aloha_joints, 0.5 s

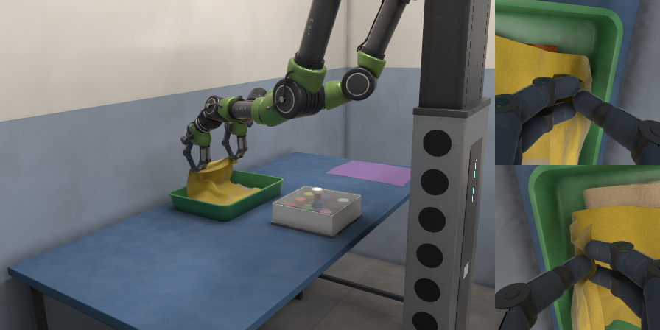R joints -16 14 71 -23 -35 -151, 653 -89 142, 24 0 -97, -97 0 -24, 0, tips 0 3 142, 12 15 145, -12 15 145. L joints -14 14 72 -21 -35 -154, 653 105 142, 23 0 -97, 97 0 23, 0, tips 0 5 141, 12 -7 145, -12 -7 144. Torso joints 795. Base. Camera -414 1234 555, 58 -77 -26, -80 -59 -3
[-0.253, 0.244, 1.259, -0.360, -0.619, -2.691, 0.00, 0.000, 0.005, 0.141, 0.012, -0.007, 0.145, -0.012, -0.007, 0.144, -0.285, 0.252, 1.246, -0.402, -0.619, -2.634, 0.00, 0.000, 0.003, 0.142, 0.012, 0.015, 0.145, -0.012, 0.015, 0.145, 0.795, 0.000, 0.000, 0.000]

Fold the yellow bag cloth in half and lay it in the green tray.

[-0.258, 0.184, 1.299, -0.315, -0.675, -2.720, 0.00, 0.000, -0.007, 0.134, 0.012, 0.006, 0.138, -0.012, 0.005, 0.138, -0.308, 0.178, 1.303, -0.375, -0.681, -2.638, 0.00, 0.000, 0.018, 0.132, 0.012, 0.000, 0.140, -0.012, 0.002, 0.140, 0.795, 0.000, 0.000, 0.000]
